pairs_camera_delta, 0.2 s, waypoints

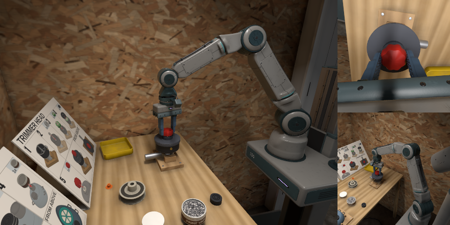R -6 77 835, 0 94 33, -86 17 -49, 45. Base. Camera 1341, 0 -94 -34

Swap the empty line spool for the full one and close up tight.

position x=+0 y=+0 z=+0 rotation rx=+0.6 ry=+28.3 rz=+10.0 grip=-10 | base forward=+0 left=+0 turn_left=+0.0
